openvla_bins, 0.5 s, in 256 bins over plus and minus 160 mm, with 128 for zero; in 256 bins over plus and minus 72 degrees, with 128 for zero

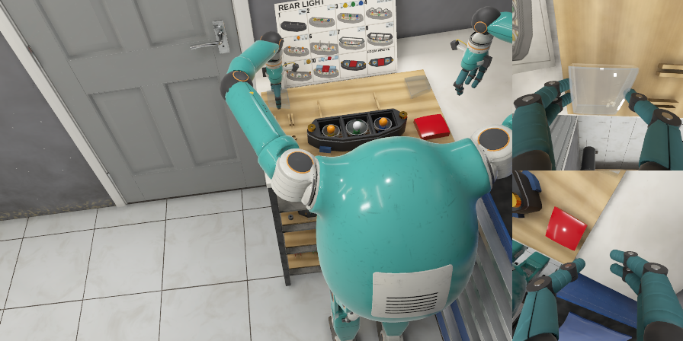R 640 -257 1431, 12 60 79, 77 -56 31, 36, tips 0 -27 145, 12 26 147, -12 26 147. L 77 -270 1695, 12 61 79, 7 79 -62, 73, tips 0 47 146, 12 -43 147, -12 -42 147. Base. Camera 2099, -12 -60 -79

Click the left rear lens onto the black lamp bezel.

128 128 128 128 128 128 73 128 128 128 128 128 128 128 128 128 126 117 114 128 128 128 116 128 140 133 128 120 131 128 119 131 128 128 128
